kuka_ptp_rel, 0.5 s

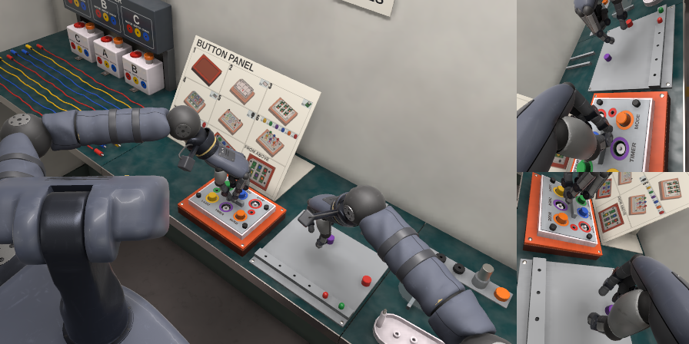R joints 87 45 -83 105 82 -59 13, 547 -94 940, 0 2 -100, 65 76 1, 15, tips 15 26 125, 15 68 125, 7 43 74, -10 41 66, -22 39 60. L joints 91 49 -88 101 98 -54 -11, 547 120 938, 1 -3 -100, -48 88 -3, 0, tips 14 -39 123, 18 -50 125, 6 -43 69, -10 -41 61, -22 -40 55. Torso joints 610. Camera -136 -293 1724, 67 34 -66, 51 -86 6

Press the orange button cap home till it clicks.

R: PTP_REL {A1 -1.74, A2 13.84, A3 0.14, A4 0.94, A5 2.98, A6 1.88, A7 -6.61}
R: GRIP(15.5)
L: PTP_REL {A1 0.96, A2 -3.79, A3 -1.76, A4 1.55, A5 -5.84, A6 -0.17, A7 9.78}
L: SET_middle({middle_x 1.0, middle_y 0.0, middle_z -0.2})
